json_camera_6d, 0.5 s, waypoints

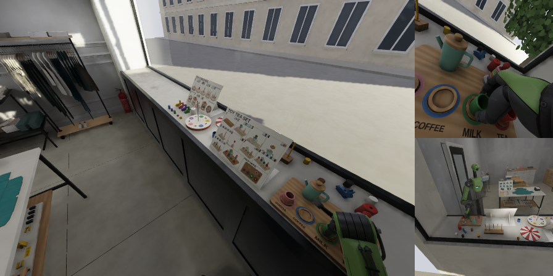R 481 355 533, 0 77 63, 93 -23 28, 34, tips 14 21 124, 24 71 126, 5 70 125, -10 43 55. Base. Camera 672, 0 -77 -63
{"arm": {"position": [0.481, 0.355, 0.533], "rotation": [-0.361, -0.590, 0.722, 0.933, -0.229, 0.278], "gripper": 0.034, "thumb": [0.014, 0.021, 0.124], "index": [0.024, 0.071, 0.126], "middle": [0.005, 0.070, 0.125], "ring": [-0.010, 0.043, 0.055]}, "base": [0.000, 0.000, 0.000]}

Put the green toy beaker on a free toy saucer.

{"arm": {"position": [0.481, 0.354, 0.533], "rotation": [-0.360, -0.590, 0.723, 0.933, -0.230, 0.277], "gripper": 0.041, "thumb": [0.015, 0.017, 0.125], "index": [0.024, 0.075, 0.126], "middle": [0.005, 0.074, 0.125], "ring": [-0.010, 0.042, 0.056]}, "base": [0.000, 0.000, 0.000]}
